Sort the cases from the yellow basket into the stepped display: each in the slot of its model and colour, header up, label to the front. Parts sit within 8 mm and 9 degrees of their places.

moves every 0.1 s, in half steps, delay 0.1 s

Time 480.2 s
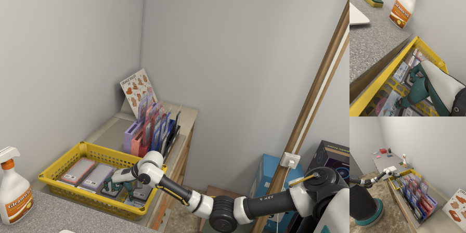C528 R468689425492600502402491517062t515494624i521542563m504600625r490538559l479538554e567665391

R488496516t500501500
R486496515
R487496512
R489494512t499502500
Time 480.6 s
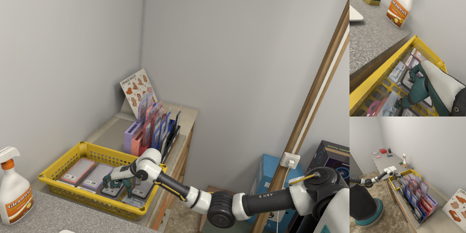C528 R466689429492600502402491517062t516494624i521542563m504600625r490538559l479538554e564661393

R493488507t497504501
R497480500t495505501
R500468497
R501454499t500499500
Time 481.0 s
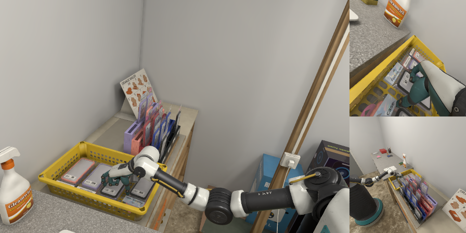C528 R464688431492600502402492517060t514496625i521542563m504600625r490538559l479538554e562659394

R503442500t502497499
R507434502t503496499
R526442517500502500500
R547458538499504496500
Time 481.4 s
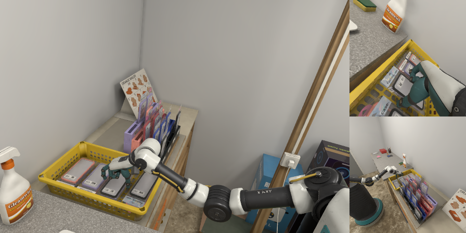C528 R464677431491600503402491517061t514495624i521542563m504600625r490538559l479538554e561656395

R568474555497506494500
R574478562497508494500
R577486562497508494500
R576484561497506494500
